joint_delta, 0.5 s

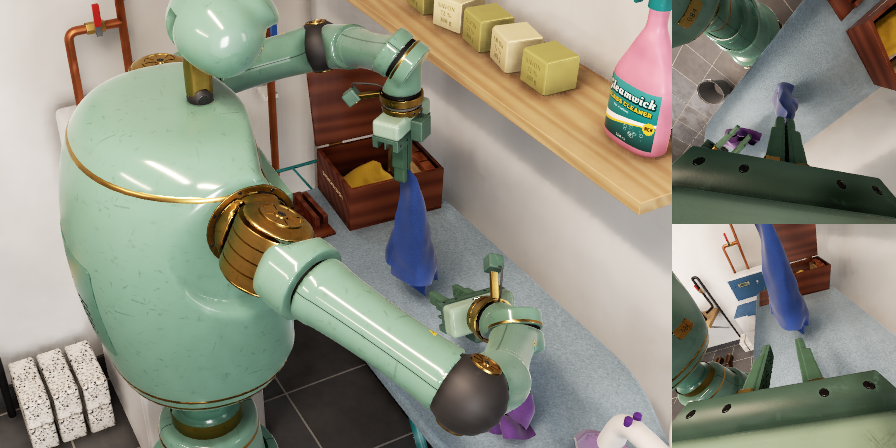R joints 70 66 -96 110 -38 43 -110, 383 -143 1017, 1 93 -37, 100 -2 -1, 32. L joints 91 16 -71 108 142 -136 -94, 381 20 1159, 3 -2 -100, 83 56 2, 2. Torso joints 403. Base. Camera -268 -1173 2016, 33 75 -58, 91 -41 -1

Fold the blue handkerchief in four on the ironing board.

R501501500501500500501500 L536494495482540504359498
